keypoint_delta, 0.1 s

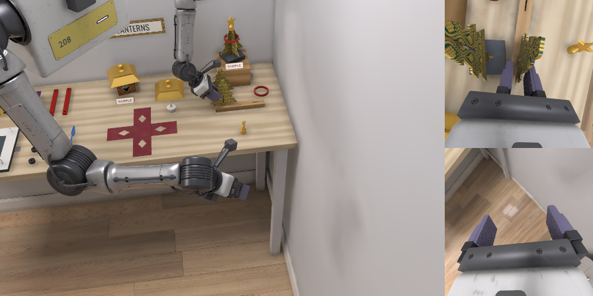R -31 966 798, 38 81 45, 86 -12 -50, 94. L -78 1184 1445, 64 77 8, 12 0 -99, 23. Base. Camera 1263, -3 72 70, 100 4 0

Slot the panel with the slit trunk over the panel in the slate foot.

L500499500496502523501502478 B500500500
